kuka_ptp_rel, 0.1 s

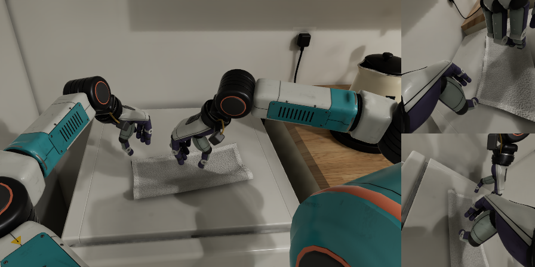R joints 109 6 -91 78 89 -61 12, 576 167 96, 4 -11 -99, 49 87 -8, 33, tips 15 23 122, 21 71 123, 4 72 123, -12 72 119, -28 74 108. L joints 104 53 -93 71 110 -58 -28, 677 295 71, 2 -1 -100, -74 67 -3, 41, tips 15 -20 122, 21 -76 123, 4 -76 123, -13 -77 119, -28 -78 107. Torso joints 275. Camera -15 226 603, 80 -11 -58, -11 -99 3

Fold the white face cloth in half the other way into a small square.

R: PTP_REL {A1 -0.37, A2 -1.64, A3 0.27, A4 -0.98, A5 1.25, A6 0.36, A7 -3.68}
R: GRIP(34.0)
L: PTP_REL {A1 -0.75, A2 -1.03, A3 1.50, A4 -2.99, A5 2.79, A6 -2.48, A7 -6.31}
